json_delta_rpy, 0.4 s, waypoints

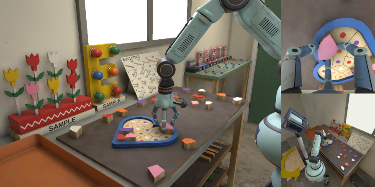R 407 284 55, 0 0 -100, 50 87 0, 51, tips 0 -33 146, 29 17 146, -29 16 146. Base. Camera -68 1015 481, 61 -73 -31, -77 -64 -2

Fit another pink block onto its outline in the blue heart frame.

{"arm": {"position": {"x": -0.6, "y": -0.9, "z": -0.5}, "grip": 0.42, "thumb": {"thumb_x": 0.0, "thumb_y": -4.3, "thumb_z": -0.1}, "index": {"index_x": 3.4, "index_y": 2.5, "index_z": 0.2}, "middle": {"middle_x": -3.5, "middle_y": 2.3, "middle_z": 0.1}}, "base": {"forward": 0.0, "left": -0.1, "turn_left": 0.0}}
